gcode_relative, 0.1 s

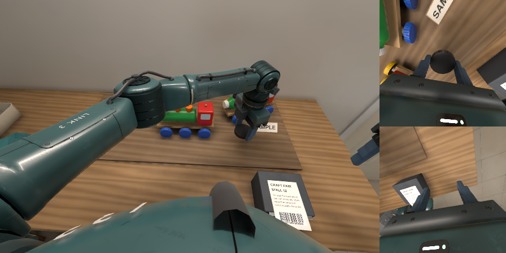R 368 -357 190, 1 0 -100, 1 -100 0, 67. L 511 -99 77, 1 -1 -100, -86 -50 0, 56. Base. Head 10 49. Camera 106 14 527, 65 12 -75, 18 -98 0

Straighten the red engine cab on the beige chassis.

T2 G91 G1 X4.1 Y9.2 Z16.6 A0.0 B0.0 C0.0 S46.8
